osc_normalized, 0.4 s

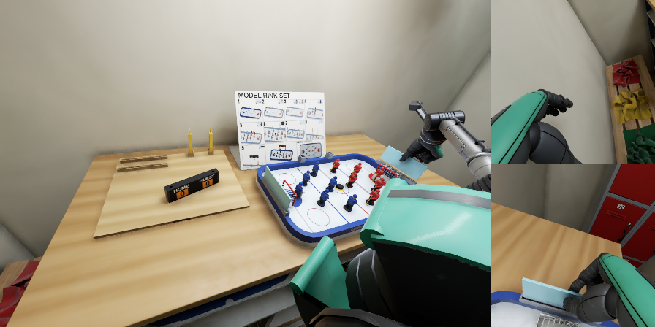R 83 -937 117, 31 -15 -94, -55 -84 -5, 0, tips 15 41 125, 16 55 126, 6 45 62, -10 43 56, -22 41 51. L 314 462 233, 0 0 -100, -100 0 0, 96, tips 15 12 123, 21 -106 124, 4 -106 125, -13 -107 122, -28 -104 102. Base. Head -46 29. Camera 128 -66 436, 54 -63 -56, -71 -70 10

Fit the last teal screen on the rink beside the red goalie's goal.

[0.009, 0.008, -0.025, -0.072, 0.044, -0.014, 1.00, 0.000, 0.000, 0.000, 0.000, 0.000, 0.000, 0.000, 0.000, 0.000, 0.000, 0.000, 0.000, 0.000, 0.000, 0.000, 0.000, 0.000, 0.000, 0.000, 0.000, 0.000, -1.00, 0.000, 0.000, 0.000, 0.000, 0.000, 0.000, 0.000, 0.000, 0.000, 0.000, 0.000, 0.000, 0.000, 0.000, 0.000, 0.000, 0.000, 0.000, 0.000, 0.000]
